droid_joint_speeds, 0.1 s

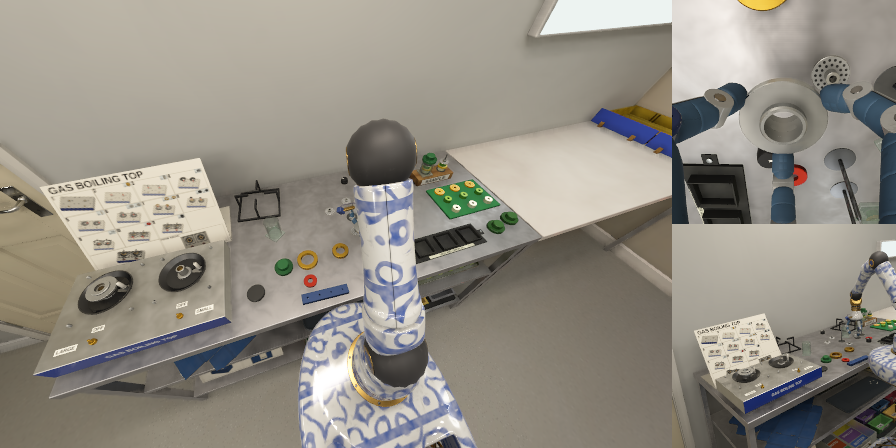R joints 0 28 -21 110 14 44 0, 476 -126 957, 0 0 -100, 88 -47 0, 57, tips 0 -37 147, 31 18 146, -32 18 146. Torso joints 576. Base. Camera 13 126 1596, 61 -19 -77, -31 -95 0

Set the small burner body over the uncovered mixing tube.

[0.02, 0.01, 0.00, -0.01, 0.01, 0.00, -0.02, 0.70, 0.000, 0.000, 0.000, 0.000, 0.000, 0.000, 0.000, 0.000, 0.000, 0.000, 0.000, 0.138, 0.00]
